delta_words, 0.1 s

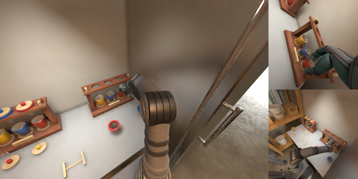R -75 492 581, 2 95 30, -87 -13 48, 31, tips 13 17 105, 20 60 106, 5 61 105. Base. Camera 710, 0 62 78, 100 0 0

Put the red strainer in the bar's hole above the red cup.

R left 8 down 37 near 64 tipnear 5 ccw 11 tipleft 4 close 6t500506499i500497499m500497499 B500500500
